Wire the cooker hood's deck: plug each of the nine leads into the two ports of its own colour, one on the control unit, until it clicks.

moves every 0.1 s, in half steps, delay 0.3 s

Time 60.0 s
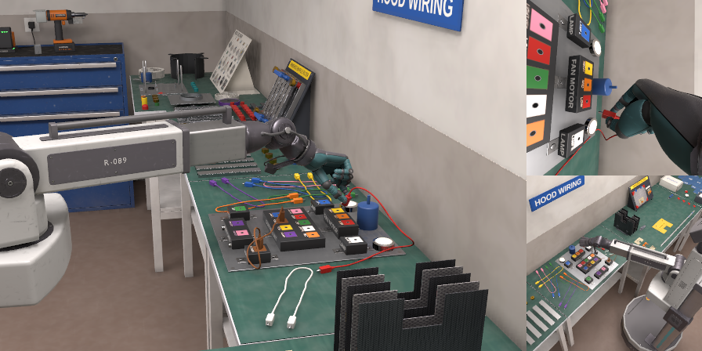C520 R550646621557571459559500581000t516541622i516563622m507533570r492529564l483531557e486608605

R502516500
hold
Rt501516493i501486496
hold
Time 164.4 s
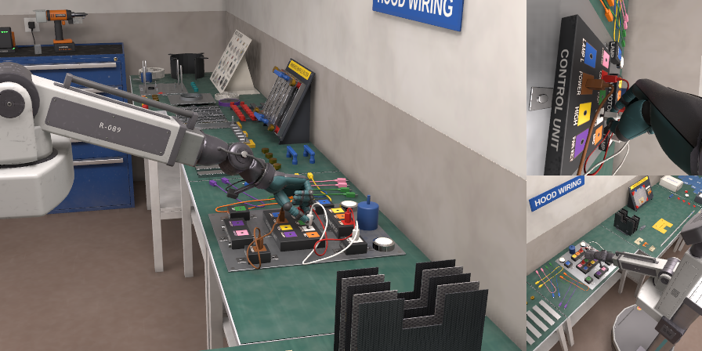C520 R528660620555573459559500581000t514540620i516563622m507533570r492528564l483531557e464612608

R502500498513500520500
R502500498513500518500i502488497
R502500496513500518500
R502498498513498518500
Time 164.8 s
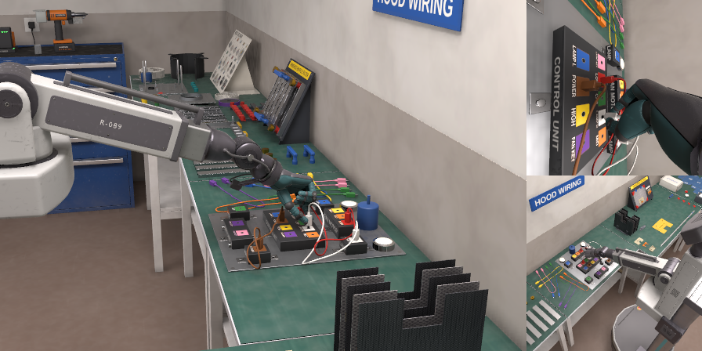C520 R528660620543585468559501581000t516539621i516562622m507533570r492528564l483531557e470607604

R504498498513498520500t500511496i502486496
R506500498513500520500
R506500498513500518500
R506500496513500518500
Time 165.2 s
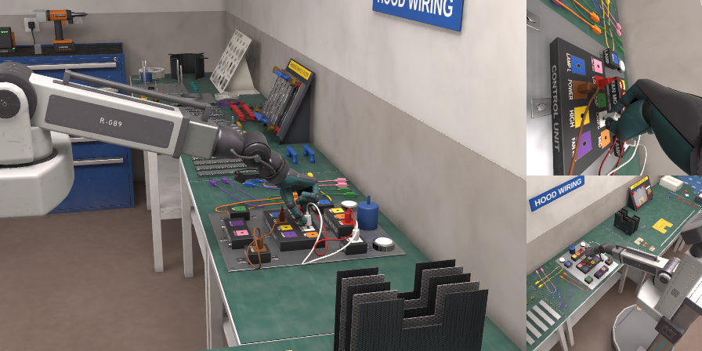C520 R528660620531592476558501581000t516539621i516562622m507533570r492528564l483531557e475605601

R506500498513500520500
R504500498513500520500
R504500498515500519500
R504502498517500521500
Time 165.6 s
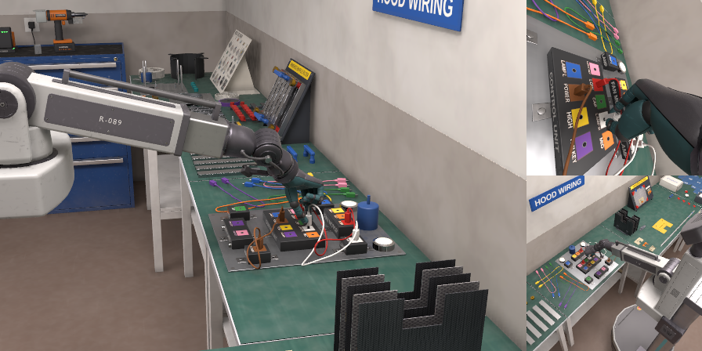C520 R528660620520597484558501581000t514538621i516561622m507533570r492528564l483531557e480604598

R504502496517500523500
R502502498506500510500
R500502500496500494500
R498500502494500492500
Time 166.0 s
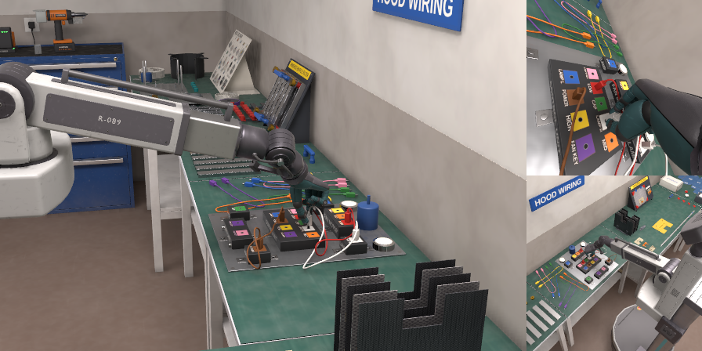C520 R528660620503600496558501581000t513538621i516561622m507533570r492528564l483531557e489603593

hold
R502502500
hold
hold
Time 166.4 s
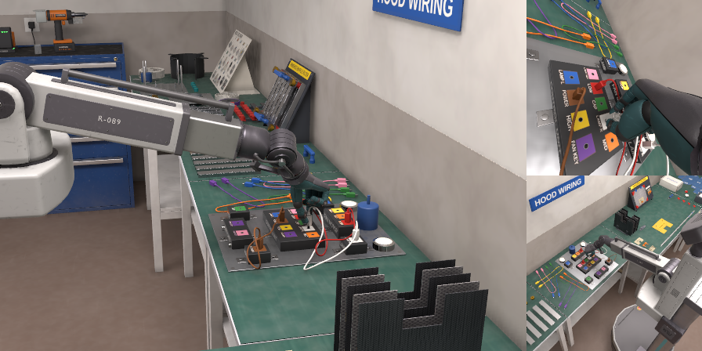C520 R528660620506600494558502581000t513538621i516561622m507533570r492528564l483531557e488603594

hold
hold
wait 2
Rt503510497i502490498
Rt502508497i501492498
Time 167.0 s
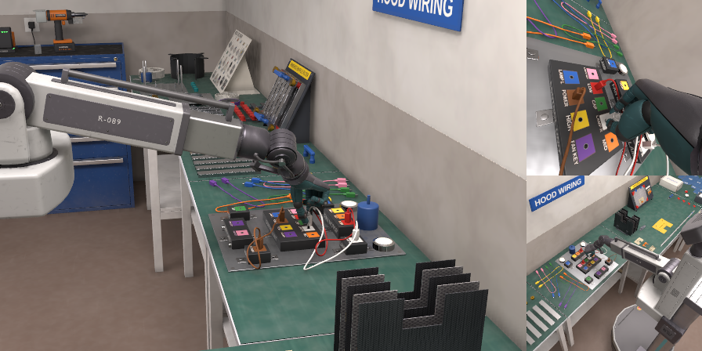C520 R528660620506600494558502581000t513538621i516561622m507533570r492528564l483531557e488603594

R500500500t502507498i501493499
Rm500500501r500501499
Rt502506498m500500502r500501500l501500502
R502500498i501494499m500500504r500501501l501500503
Ri501495499m500500504r499500502l501500504
Rt502506499m500500504r499500502
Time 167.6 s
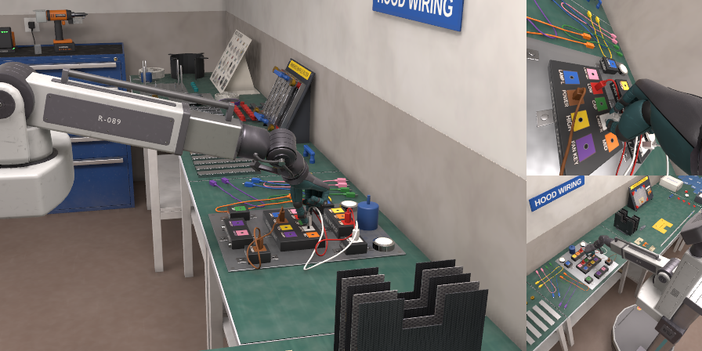C520 R528660620506600494558502581000t513537622i516561622m507533570r492529564l483531557e488603594

Rl500500503
Rt502511496i501489497m500501503r500500501l500501503
R502506498t504519492i503481494m500501501r500500499l501501502
R502510498t504524488i504475491m500500499r500500497l501500499
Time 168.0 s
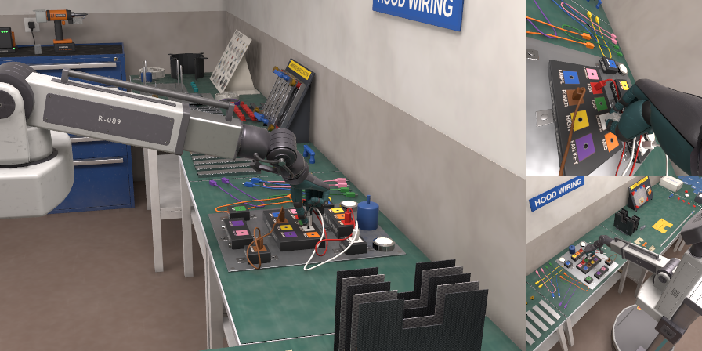C520 R528660620506600494558501581000t514537622i516561622m507533574r492529568l483531560e488603594

R500510498t504524489m500500497r500500496l501500497
R500510498m500500497r500500496
R500510498m500500497r500500496l501500498
R502510496
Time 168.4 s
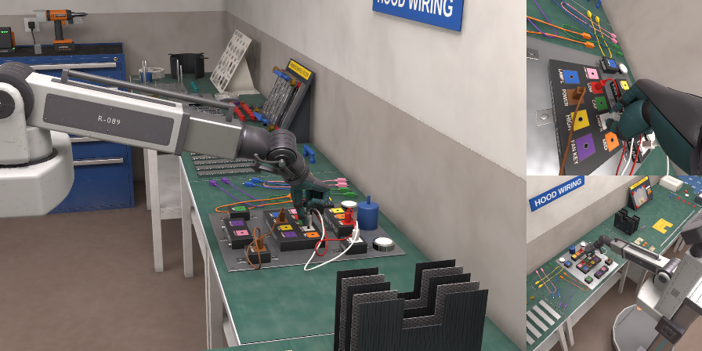C520 R528661620506600494558501581000t514539621i517561622m507533574r492529568l483531560e488603594

hold
hold
hold
R504512498t506526487i503473489
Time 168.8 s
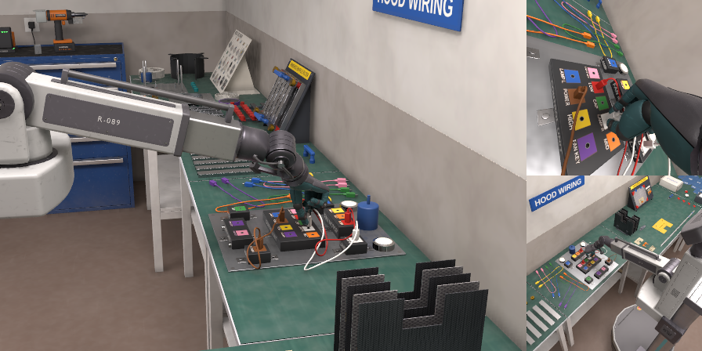C520 R528661619506600494558501581000t512539621i518561622m507533571r492529565l483531557e488604593

R504514498t507528486i504470488
R504514498i504470487
R502516500t507529485
R500516498i505470487
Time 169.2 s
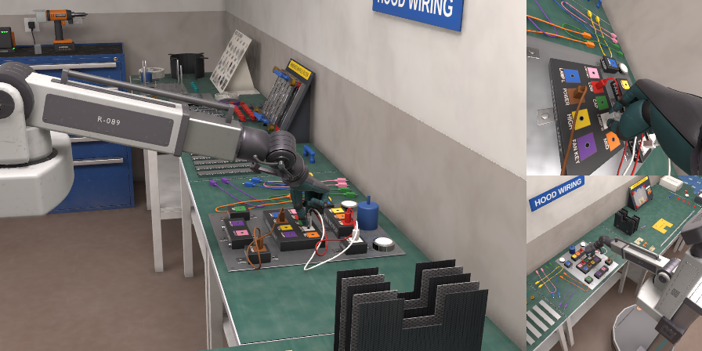C520 R528661620506600494558501581000t512539621i518560622m507533570r492529564l483531557e488604593

R500514496
R502512494
R504512494
R504512496
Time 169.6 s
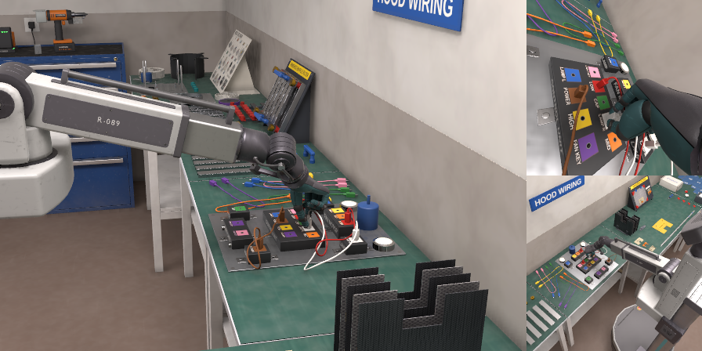C520 R528662620506600494558501581000t512539621i517560622m507533570r492529564l483531557e488605593

R504510498
hold
hold
hold
hold
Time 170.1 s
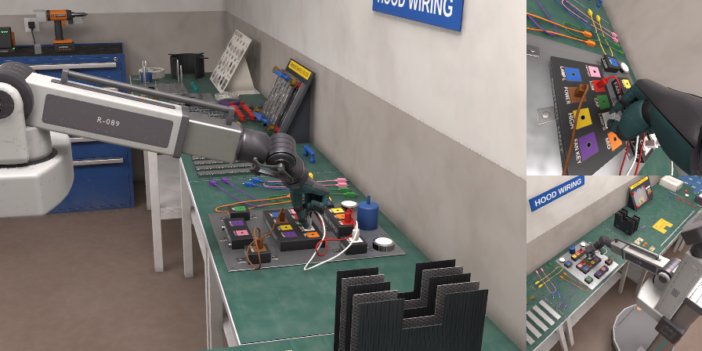C520 R528662619506600494558501581000t512539622i517560622m507533570r492529564l483531557e488605593

hold
R502508498t507526487i505473489m500500501r499500500l500500501
R502504498t505512494i502487496m500501507r499500503l500500506
R504502498t504494499i500503500m500503514r499501510l500501511
R504500498t503488500i499509501m500503511r500501508l500501508
Rt503487501i498510501m499504510r500501504
R502498500t501491501m499503510r500501503l500501502
R502492500t500497500i499502500m499503507r500501503l500501502
R502484500m500502506r500501503l500501502
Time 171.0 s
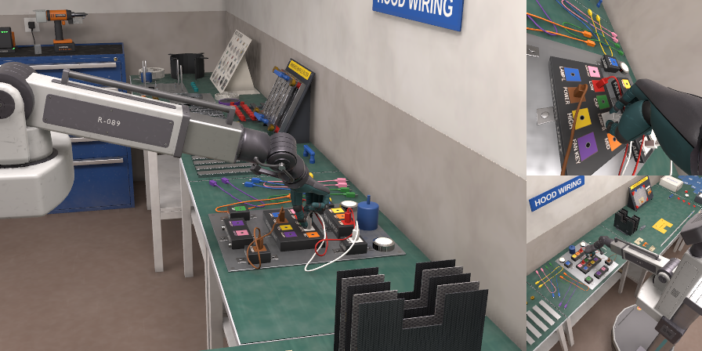C520 R528662619506600494558501581005t515531621i516565622m507535581r492530574l482531566e488605593

R502474500t500501500m500502504l500501504
R500466500m500500502
R500466498m500499498l500500501
R502472498l500500501
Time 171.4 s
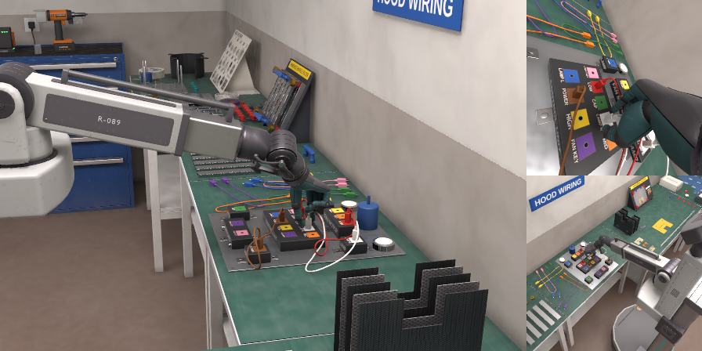C520 R528659619506600494558501581013t515525622i515569623m506538590r492531577l482532568e488602593

R502482498m500499497
Rm500499498
hold
hold
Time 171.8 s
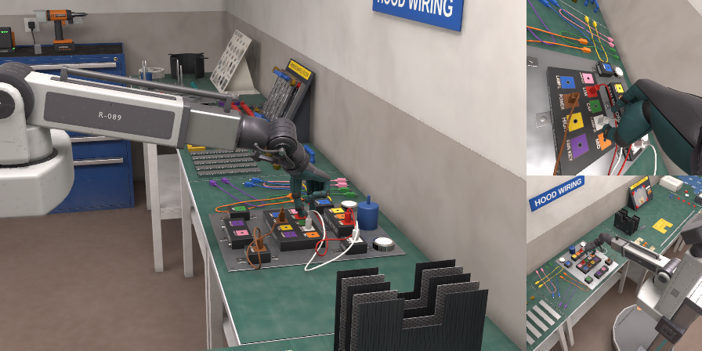C520 R528653619506600494558501581012t515526622i515569623m506537589r492531578l482532570e488597593

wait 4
R500482508500506500500
R497466520502512502500
R493466534508528508500
R492474544513546514500
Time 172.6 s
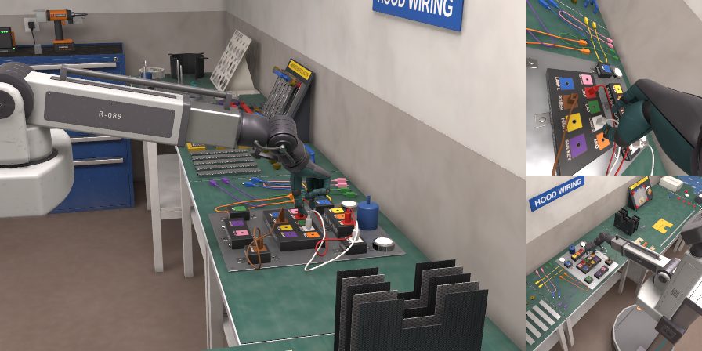C520 R528652619506600494558502581012t515526622i515569623m506537588r492531578l482532571e487595594

R490482552517554513500
R490488558516554511500
R488492561518554509500
R486496563518554507500
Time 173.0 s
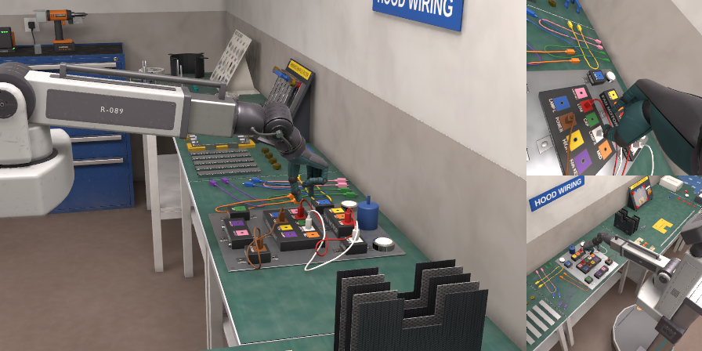C520 R526645628498600499577502564012t515526622i515569623m506537588r492531578l482532571e483591603

R484498563520554505500
R485500565522554503500
R483502567522554503500
R483504569520554501500
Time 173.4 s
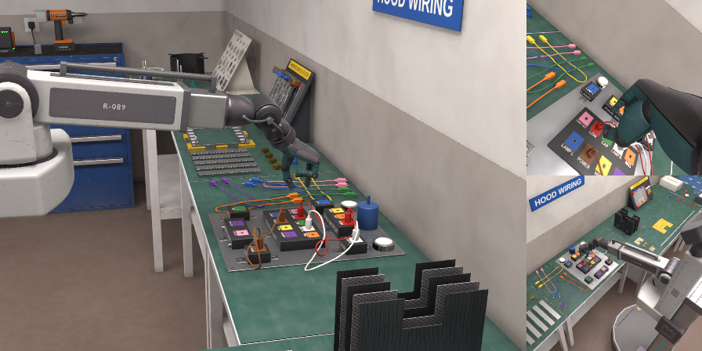C520 R523644640495599512594501534012t515526622i515569623m506537588r492531578l482532571e478590612

R483508567520554499500
R483510567522554497500
R483510567522554493500
R483512569520556491500
